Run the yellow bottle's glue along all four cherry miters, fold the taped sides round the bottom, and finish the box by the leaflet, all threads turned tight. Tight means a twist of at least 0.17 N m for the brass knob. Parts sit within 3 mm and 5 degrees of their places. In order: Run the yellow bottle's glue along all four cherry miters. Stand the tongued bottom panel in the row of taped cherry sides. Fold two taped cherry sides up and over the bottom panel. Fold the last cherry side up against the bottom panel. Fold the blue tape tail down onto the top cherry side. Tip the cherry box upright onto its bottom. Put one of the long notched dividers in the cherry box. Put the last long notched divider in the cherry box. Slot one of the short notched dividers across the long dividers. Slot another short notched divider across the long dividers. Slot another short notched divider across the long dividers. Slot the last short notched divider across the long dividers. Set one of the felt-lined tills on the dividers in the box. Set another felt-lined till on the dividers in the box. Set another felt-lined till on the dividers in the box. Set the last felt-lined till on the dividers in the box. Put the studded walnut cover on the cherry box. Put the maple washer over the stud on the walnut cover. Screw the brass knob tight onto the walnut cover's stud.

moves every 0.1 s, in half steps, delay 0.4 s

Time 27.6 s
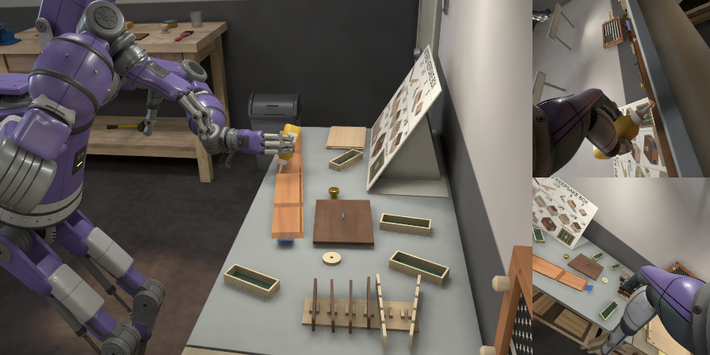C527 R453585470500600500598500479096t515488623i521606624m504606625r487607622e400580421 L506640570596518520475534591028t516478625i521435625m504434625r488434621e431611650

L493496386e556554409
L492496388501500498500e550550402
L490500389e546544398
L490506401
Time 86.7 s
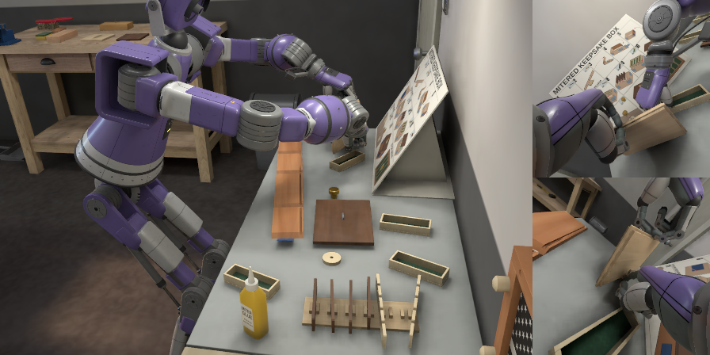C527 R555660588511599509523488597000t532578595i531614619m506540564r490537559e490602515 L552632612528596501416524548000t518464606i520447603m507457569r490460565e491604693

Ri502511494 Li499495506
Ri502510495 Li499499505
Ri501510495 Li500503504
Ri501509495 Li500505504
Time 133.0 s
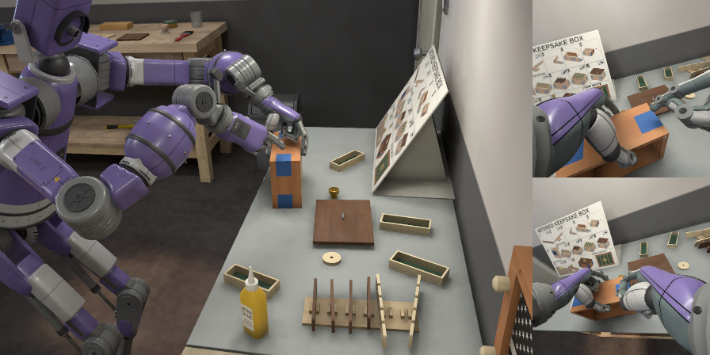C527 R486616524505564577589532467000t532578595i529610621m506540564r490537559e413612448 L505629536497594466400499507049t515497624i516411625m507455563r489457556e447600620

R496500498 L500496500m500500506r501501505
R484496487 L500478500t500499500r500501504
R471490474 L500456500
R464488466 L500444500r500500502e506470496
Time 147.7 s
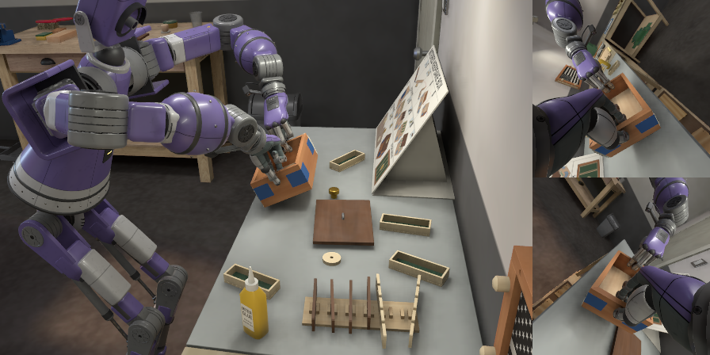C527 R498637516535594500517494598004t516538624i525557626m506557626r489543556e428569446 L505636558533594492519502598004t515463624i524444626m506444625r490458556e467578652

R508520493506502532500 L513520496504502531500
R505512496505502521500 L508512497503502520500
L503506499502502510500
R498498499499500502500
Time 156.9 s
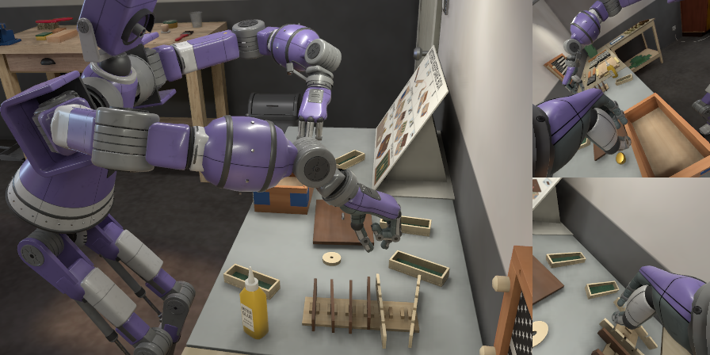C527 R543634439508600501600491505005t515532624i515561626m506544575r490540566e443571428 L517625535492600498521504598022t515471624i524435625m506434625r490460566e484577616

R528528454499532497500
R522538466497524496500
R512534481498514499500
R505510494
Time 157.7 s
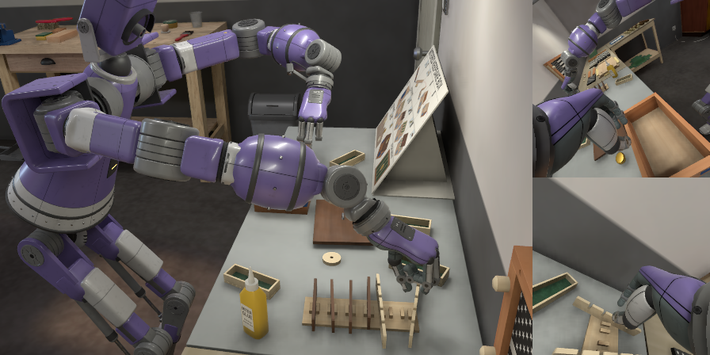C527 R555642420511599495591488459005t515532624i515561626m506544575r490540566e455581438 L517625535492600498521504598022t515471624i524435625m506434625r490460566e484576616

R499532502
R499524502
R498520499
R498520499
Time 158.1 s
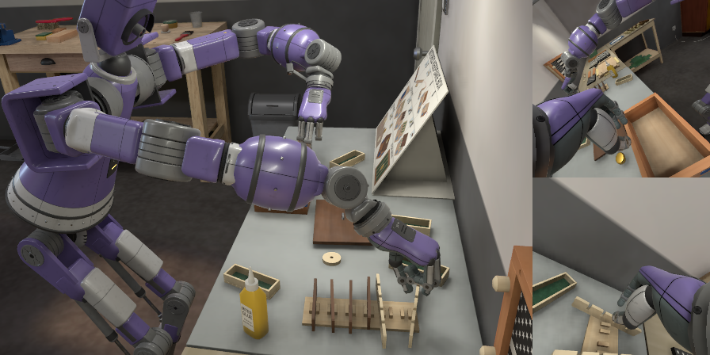C527 R555643419511599495590488458005t515532624i515561626m506544575r490540566e455582439 L517625535492600498521504598022t515471624i524435625m506434625r490460566e484576616

hold
R500504500
hold
R500500500t500505500i501495500
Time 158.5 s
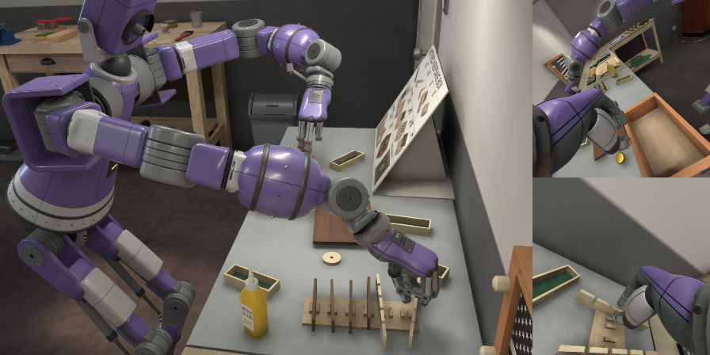C527 R555649420509599494590489458005t515532624i515561626m506544575r490540566e456584440 L517625535492600498521504598022t515471624i524435625m506434625r490460566e484576616

hold
Rt500505500i501494500
Rt500505500i501494500
Rt500504500i500495500
Rt500501500i500497499
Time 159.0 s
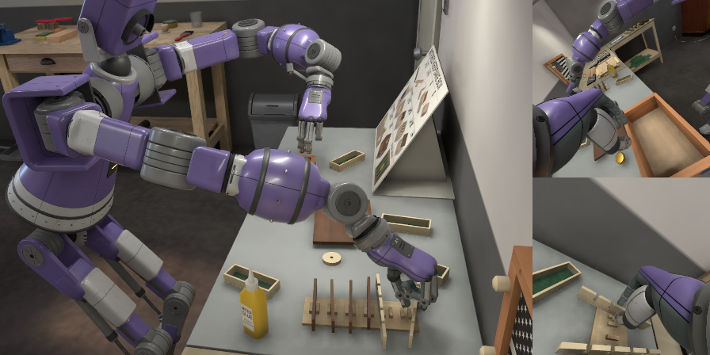C527 R555650419509599494590489457004t515533624i516560626m506544575r490540566e456585440 L517625535492600498521504598022t515471624i524435625m506434625r490460566e484576616

Rt501505498i501493497m500500498r500500498
Rt501507497i502492497m500500497r500500497
R500494500t501510497i502491497
R500484500m500500497r500500497
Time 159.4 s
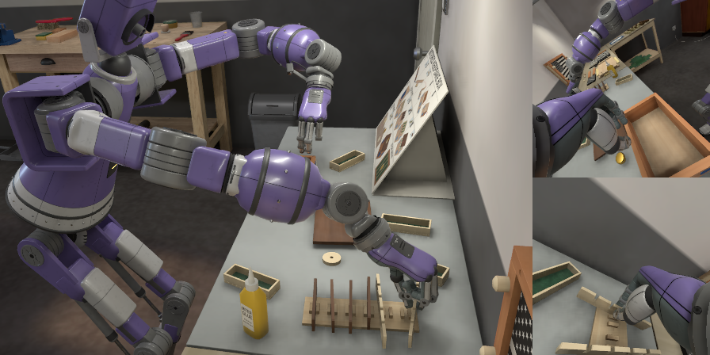C527 R555650420509599494590489457000t515538625i516555626m506544575r490540566e456585440 L517625535492600498521504598022t515471624i524435625m506434625r490460566e484576616

R500464500t501508498m500500497r500500497
R500440500m500500497
R500440500m500500497r500500497
R500466500e500478500
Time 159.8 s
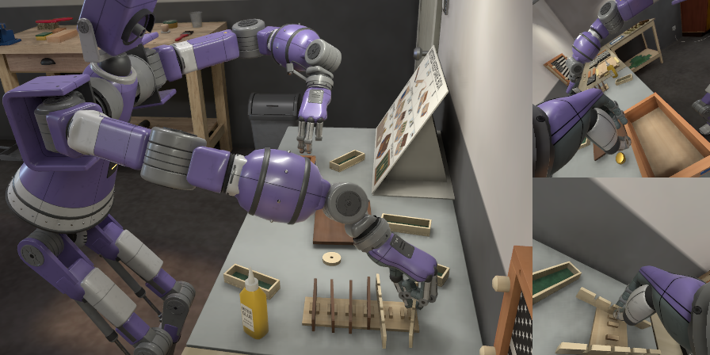C527 R555650420509599494590489458000t515538624i517554626m506544572r490540564e456585440 L517625535492600498521504598022t515471624i524435625m506434625r490460566e484576616

Rm500500497r500501498
hold
hold
R486484540499496502500m500501498r500501499 L498490535496486498500
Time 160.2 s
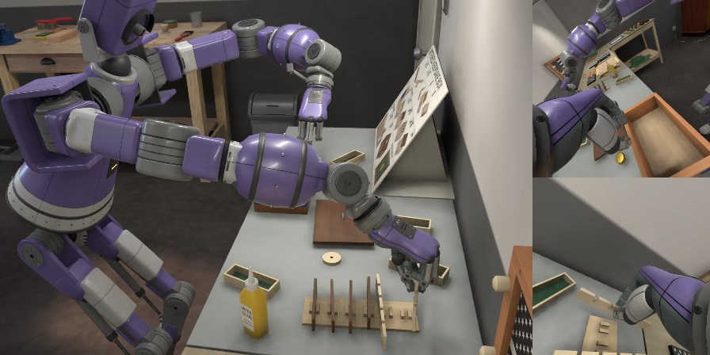C527 R555639420510599494590489457000t515538625i517554626m506544568r490540560e455579439 L517625535492600498521504598022t515471624i524435625m506434625r490460566e484576616

R471468577499492502500e470458471 L497478571493472496500
R462456595500490500500e463452472 L496470590490464493500
R460460594500490500500 L496472590490464493500
R462466595501490503500 L498474587491464495500
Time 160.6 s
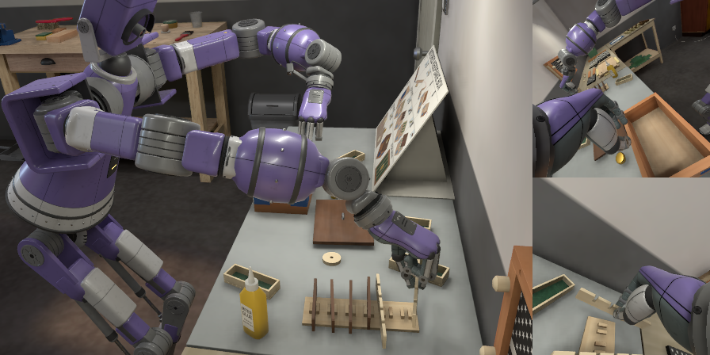C527 R555639419509599494590489457000t515538625i517554626m506544566r490541559e455579439 L517625535492600498521504598022t515471624i524435625m506434625r490460566e484576616

R461474597501490503500 L498476587491464495500
R463480598501490503500 L499474585491466495500
R460486599501490503500e500474509 L496476581491468495500
R462494600501492503500e503476513 L498486548495480497500
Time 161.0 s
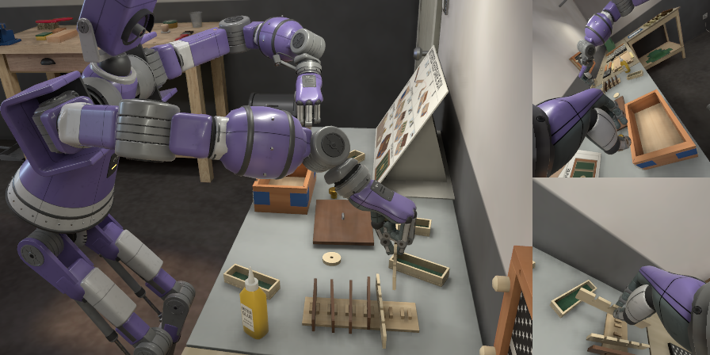C527 R548632437510599494592489463000t515538625i517554626m506545564r490542558e449569434 L517620551497600491498509600022t515471624i524435625m506434625r490460566e472576634

R460500599501490503500e508482515 L500496518
R462502600501490503500e511482519
R463500598502490501500e515482523 L501500498
R461498602502490501500e518480530
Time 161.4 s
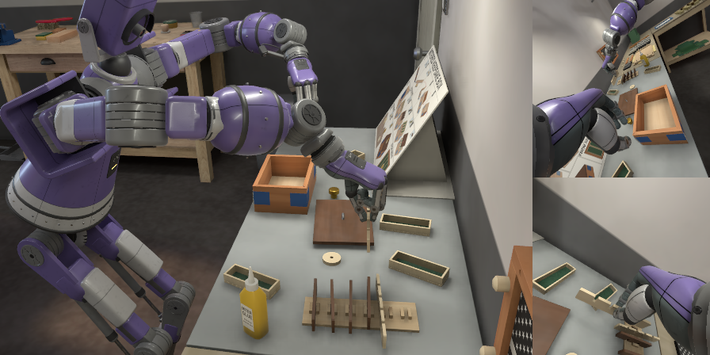C527 R540627457509599495595490470000t515538625i517554626m506545564r490542558e446563434 L516615569504599484474516595022t515471624i524435625m506434625r490460566e456579648

R459500601501490503500
R462502600501490503500
R461500602501490503500
R461500602501492503500e529488549
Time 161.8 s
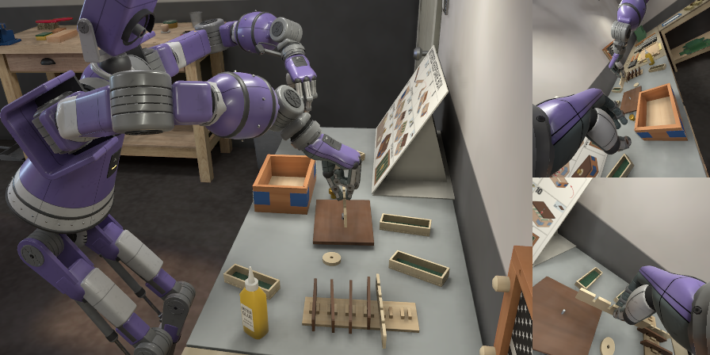C527 R531627478509600495597491477000t515538625i517554626m506545564r490542558e449559438 L516614571505598483471517594022t515471624i524435625m506434625r490460566e454579650

R460500599501492503500e528484555
R461500597501490503500e527488557
R462500600502490501500e527490561
R463504598502490501500e527494566
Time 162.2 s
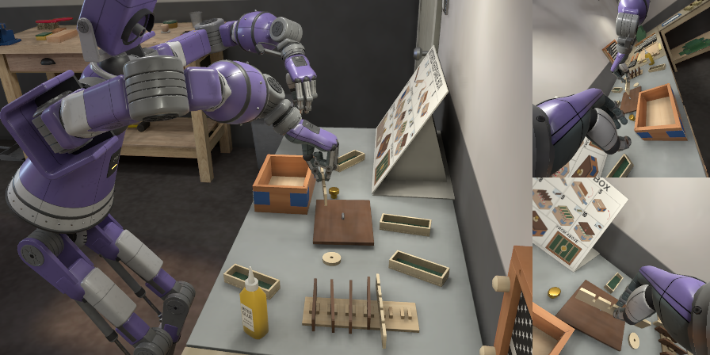C527 R522627499508600496598492484000t515538625i517554626m506545564r490542558e454557446 L516614571505599484471517594022t515471624i524435625m506434625r490460566e454579649

R464510592502490501500
R474524563
R488532528t502508497i500492497r500501499
R496524507500498500500
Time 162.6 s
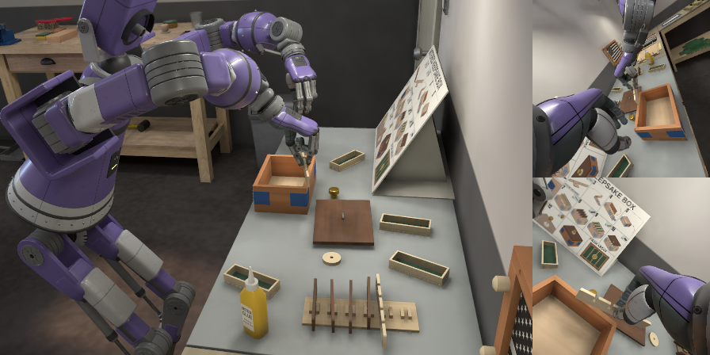C527 R514627520507600497599493490000t515538625i517554626m506545564r490542558e460554458 L516614571505599484471517594022t515471624i524435625m506434625r490460566e454580649

hold
hold
hold
R503510499500494500500
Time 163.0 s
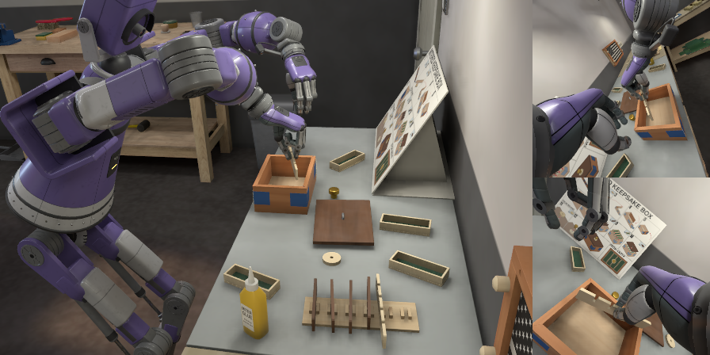C527 R508631534507600498600493494000t515538625i517554626m506545564r490542558e464556468 L516614571505599484471517594022t515471624i524435625m506434625r490460566e454579649

R503520499498488499500
R500526500498494499500
R500528500499506497500
R498532499499520497500e512514529
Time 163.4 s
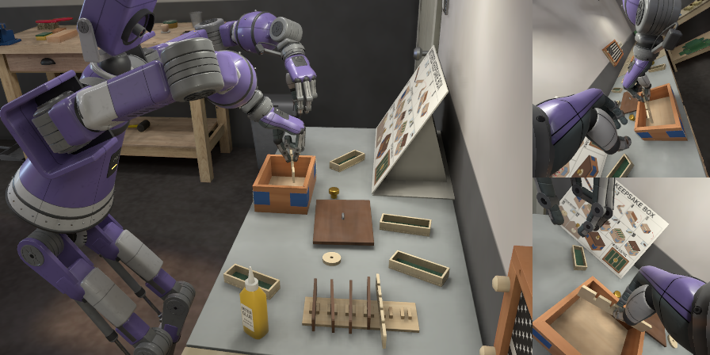C527 R508633534507600498600493497000t516538624i516554626m506545564r490543557e464557468 L516614571505599484471517594022t515471624i524435625m506434625r490460566e454579649

R497530501498530495500
R496528503499532493500
R497530501499530493500
R498532499498520495500e514536521
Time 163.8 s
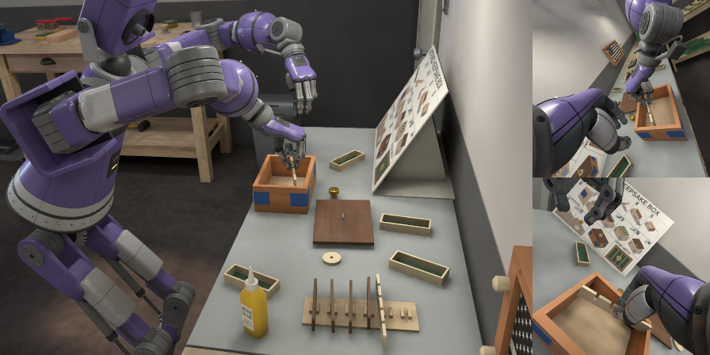C527 R508638534508600497600492496000t516538624i516554626m506545564r490543557e466560468 L516614571505599484471517594022t515471624i524435625m506434625r490460566e454579649

R497532501498506495500e512542504
R498526499498500495500e508536497
R498518499498500495500e505520503
hold
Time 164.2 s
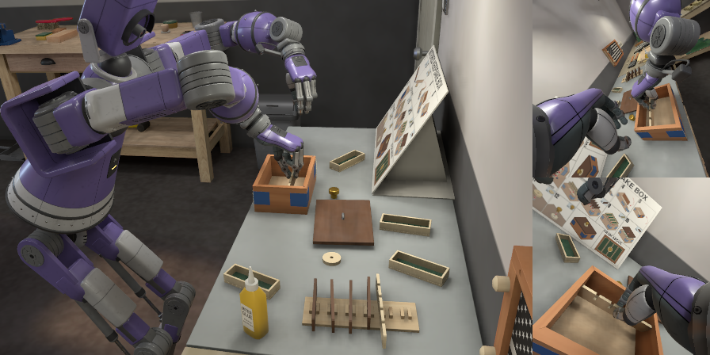C527 R508645534511599495596488475000t516538624i516554626m506545564r490543557e469564476 L516614571505599484471517594022t515471624i524435625m506434625r490460566e454580649

R499502502501500498500
hold
hold
Rt501506498i501494498
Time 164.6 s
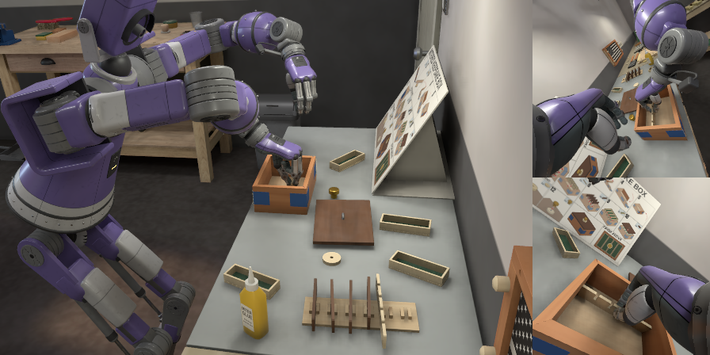C527 R508649534515599493595484474000t516538624i516554626m506545564r490543557e470571477 L516614571505599484471517594022t515471624i524435625m506434625r490460566e454580649

Rt500502499i500498499
Rt500499500i500501500
Rt500499500i500501500
Rt500498500i500502500
Rt501497500i500502500
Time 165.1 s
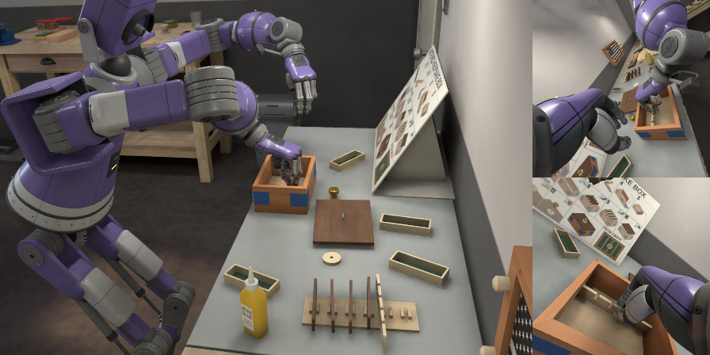C527 R508649534515599494595484474000t516538624i516554626m506545564r490543557e470571477 L516614571505599484471517594022t515471624i524435625m506434625r490460566e454580649

Rt500495500i499507500m500500502r500499501
Ri499506500m500499505r500498505
Rt499498500i499504500m500500504r500499505
Rm500499506r500499506
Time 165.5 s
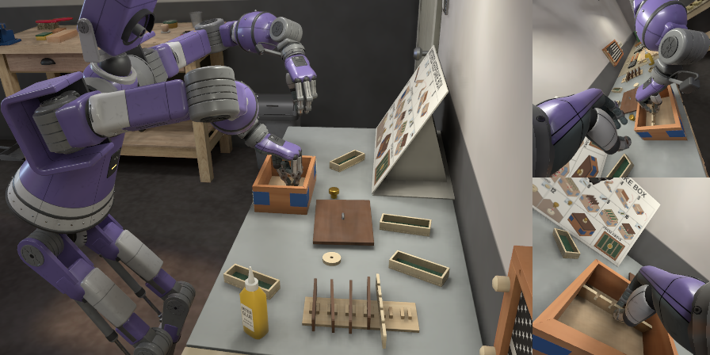C527 R508649534515599494595484474000t515537624i516555626m506545564r490543557e470571477 L516614571505599484471517594022t515471624i524435625m506434625r490460566e454580649

Rm500499505r500499505
R500490500
R500474500m500500502
R501444498m500500501
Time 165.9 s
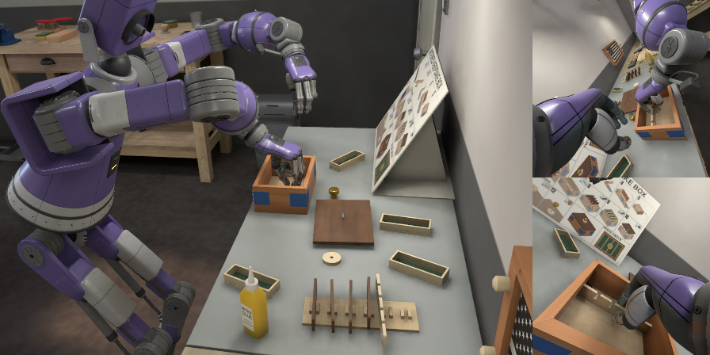C527 R508649534515599494595484474006t515532624i515561626m506544568r490541561e470571477 L516614571505599484471517594022t515471624i524435625m506434625r490460566e454580649

R504422488e483448480
R512430459499500502500m500500501
R522446426500498504500
R528466406502498505500
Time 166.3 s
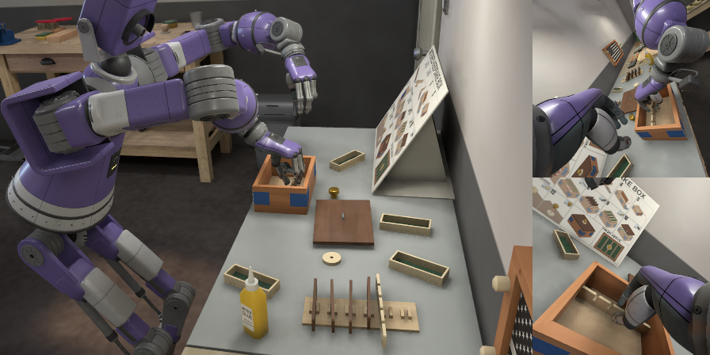C527 R508647534515599494595484474005t515532624i515561626m506543573r490540566e470570476 L516614571505599484471517594022t515471624i524435625m506434625r490460566e454580649

R531474397502498505500e457484408
R530482394502498505500e454488415
R530486394502500505500e452496419
R531490392502500505500e452506423
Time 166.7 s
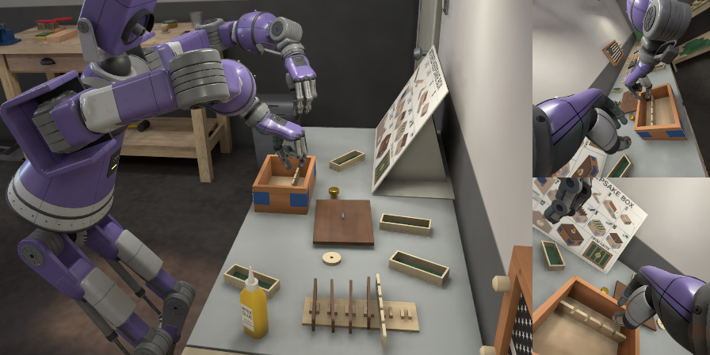C527 R511632524514599494596485474005t515532624i515561626m506543574r490540566e464560462 L516614571505598483471517594022t515471624i524435625m506434625r490460566e454579649

R531494392502498505500e453512431
R530498394502498505500e454510440
R530500394502500505500e457510449
R531500392503500504500e458512454
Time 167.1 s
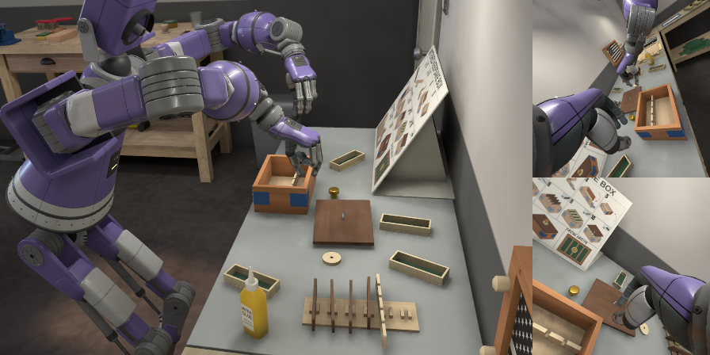C527 R516629505510599495596489475005t515532624i515561626m506543574r490540566e456559448 L516614571505598483471517594022t515471624i524435625m506434625r490460566e454580649

R530502394502498505500
R529502396
R530500394500498504500
R529504396502498505500e484516483
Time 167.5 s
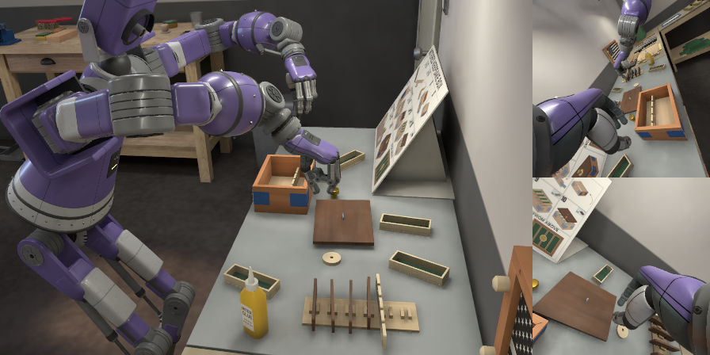C527 R523628482506600497597494476005t515532624i515561626m506543574r490540566e447561435 L516614571505598483471517594022t515471624i524435625m506434625r490460566e454579649

R530510394e490516488
R531518397500500504500
R530524398500498504500
R533528398502498505500
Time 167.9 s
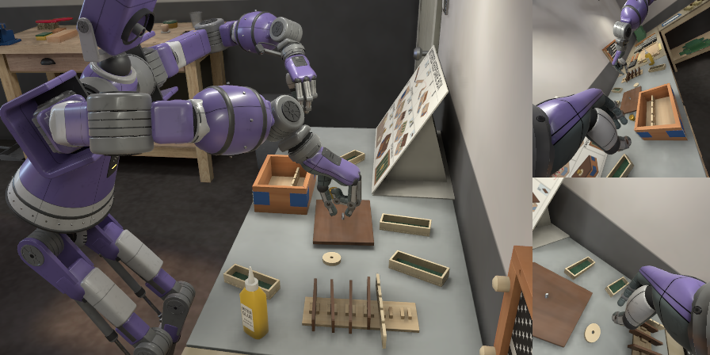C527 R529628460502600498597497477005t515532624i515561626m506543574r490540566e441565428 L516614571505598484471517594022t515471624i524435625m506434625r490460566e454579649

R530532403
R524544422501500503500
R517550446499498502500
R509536473
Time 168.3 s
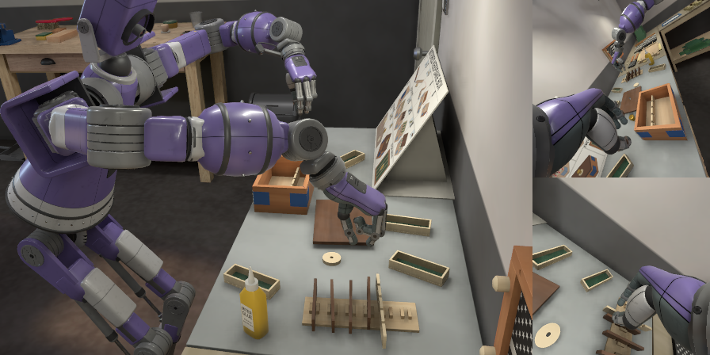C527 R536632438498600499598502478005t515532624i515561626m506543574r490540566e441570427 L516614571505599484471517594022t515471624i524435625m506434625r490460566e454580649

hold
R501500498
hold
hold
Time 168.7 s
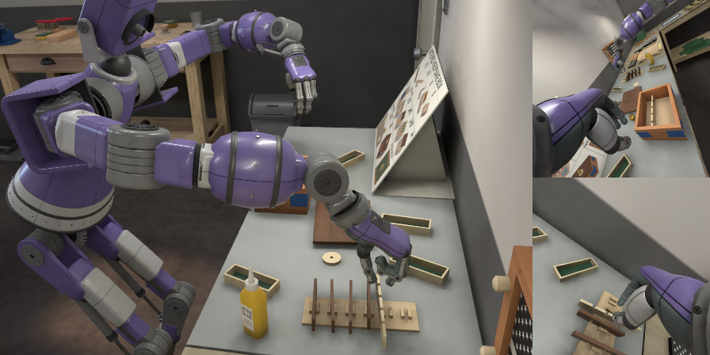C527 R541640422495600501598505479005t515532624i515561626m506543574r490540566e446579429 L516614571505599484471517594022t515471624i524435625m506434625r490460566e454580649

R500516500499502502500
R500530500501502503500e505508507
R500532500
R500522500
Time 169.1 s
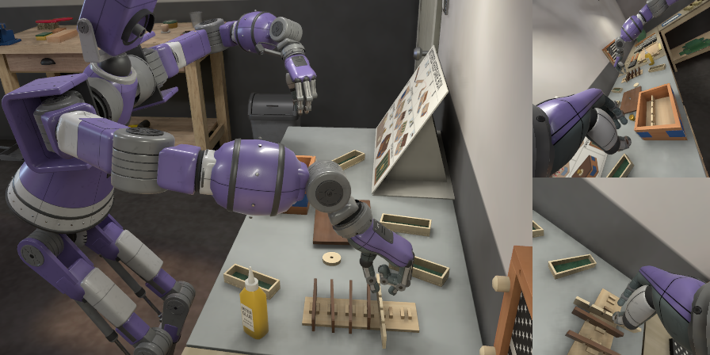C527 R542642420496600500598504479005t515532624i515561626m506543574r490540566e447581430 L516614571505599484471517594022t515471624i524435625m506434625r490460566e454580649

R500514500
R500510500
R500510500
R500510500t500502500i500496500
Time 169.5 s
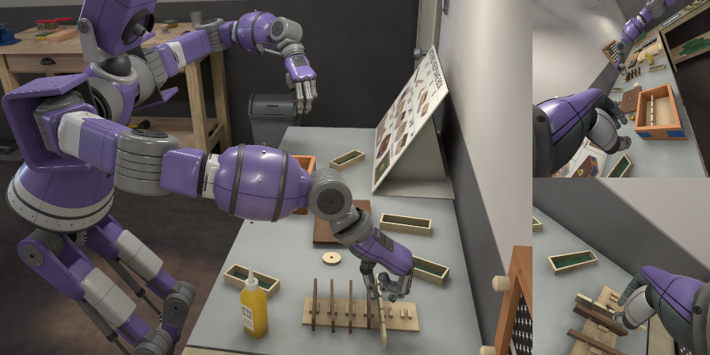C527 R542647420494600501597506478005t515532624i515561626m506543574r490540566e448582431 L516614571505599484471517594022t515471624i524435625m506434625r490460566e454580649

R500508500t500504500i501494500
R497504501t500504500i501494500
R496500500t500504500i501493499
R496498500t500504500i501494499
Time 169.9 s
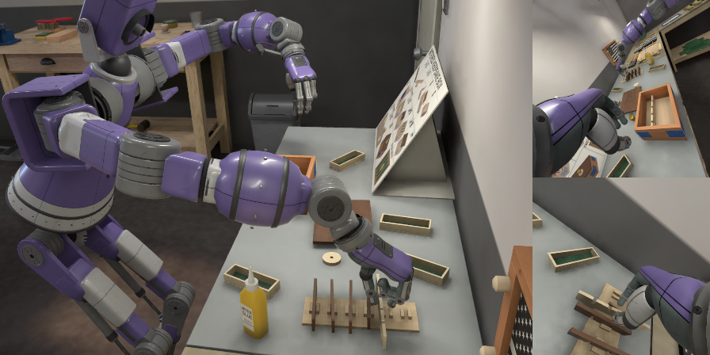C527 R542649420494600501597506478005t515532624i515561626m506543574r490540566e448584431 L516614571505599484471517594022t515471624i524435625m506434625r490460566e454580649

R496500500t500504500
R496500500t500503499
R497500501t501507497i501493497m500500497r500500497
hold
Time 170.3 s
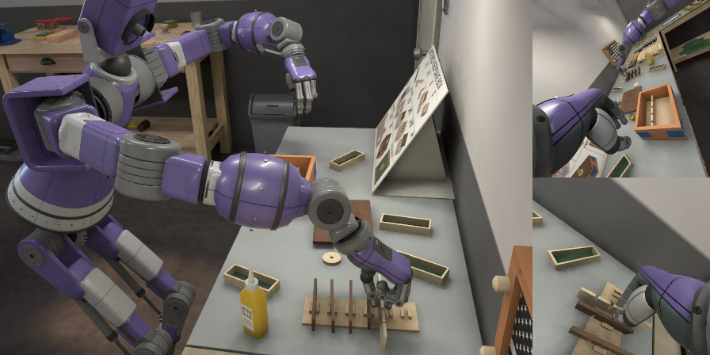C527 R541650420494600501597506478000t515536624i516555626m506543574r490540566e448584431 L516614571505599484471517594022t515471624i524435625m506434625r490460566e454580649

Rt501508498i501492498m500500497r500500497
R500498500i501492498m500500497r500500497
R500490500m500500497
R500476500m500500497r500500497
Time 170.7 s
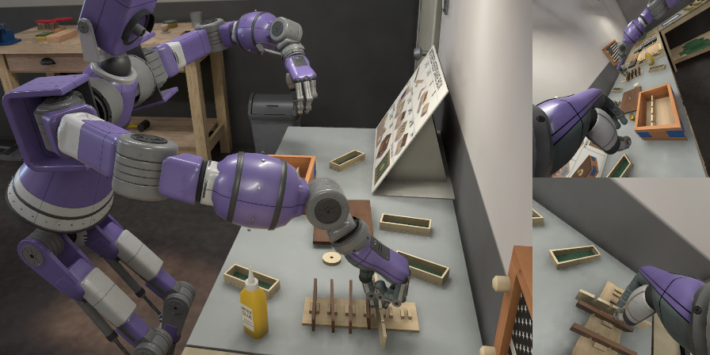C527 R540650421494600501597506478000t515537624i517553626m506543574r490540565e447584430 L516614571505599484471517594022t515471624i524435625m506434625r490460566e454580649

R500452500
R500436500m500500497r500501498
R500452500
hold
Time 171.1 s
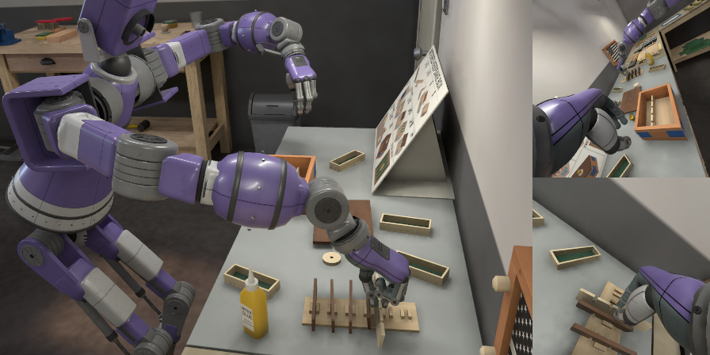C527 R540649421494600501597506478000t515537625i516553626m506543569r490540561e447583430 L516614571505599484471517594022t515471624i524435625m506434625r490460566e454580649

Rm500501498r500501499
hold
R496498507
R485482542499498497500e481470488 Le498500499
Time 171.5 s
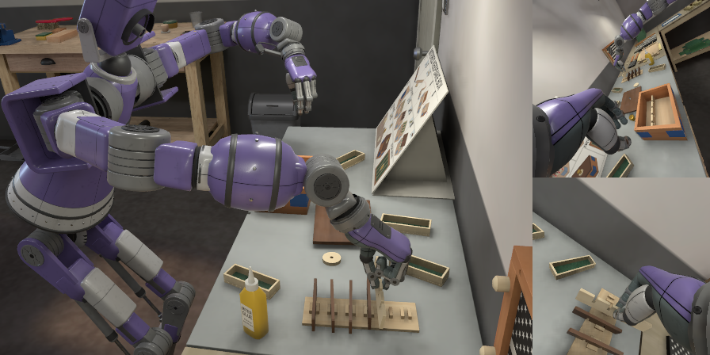C527 R540639421495600501597506478000t515537625i516553626m506543566r490541559e446579429 L516614571505599484471517594022t515471624i524435625m506434625r490460566e454580649

R472464580499496497500e467452481 Le498500499
R465456599500494496500e466454483
R463462602502494496500e474462489
R465468603502494496500e482468495
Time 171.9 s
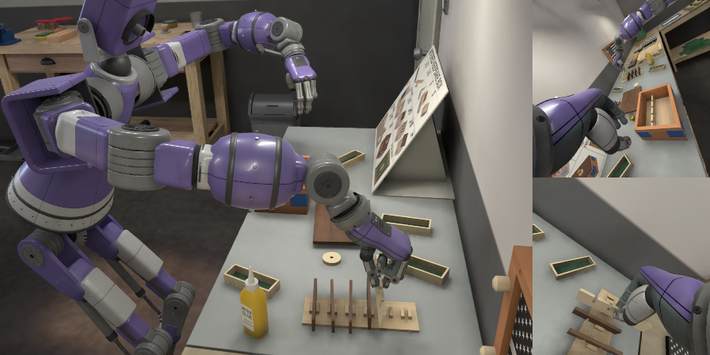C527 R540639421494600501597506478000t515537625i516553626m506544564r490542558e445579429 L516614571505599484471517594022t515471624i524435625m506434625r490460566e454580649

R464472605502494496500e488468501
R461482610502494496500
R461488610501496498500
R464496610501496498500
